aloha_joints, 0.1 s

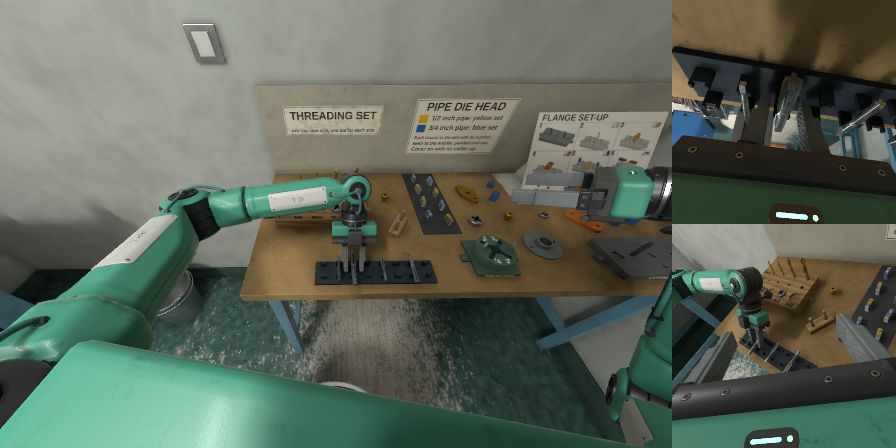R joints 30 40 14 128 -88 90 4, 493 -270 1170, 49 77 -41, 77 -60 -22, 110. L joints 71 22 -81 96 -78 96 84, 463 16 893, -50 -9 -86, 17 -99 1, 30. Torso joints 622. Base. Head 9 47. Camera 134 11 1412, 67 11 -73, 16 -99 0
[1.236, 0.384, -1.416, 1.669, -1.353, 1.682, 1.464, 0.28, 0.522, 0.701, 0.241, 2.242, -1.528, 1.565, 0.075, 1.00, 0.622, 0.000, 0.000, 0.000, 0.157, 0.822]

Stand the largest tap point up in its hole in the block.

[1.236, 0.383, -1.416, 1.669, -1.352, 1.683, 1.465, 0.00, 0.521, 0.701, 0.241, 2.242, -1.528, 1.565, 0.075, 1.00, 0.622, 0.000, 0.000, 0.000, 0.157, 0.821]
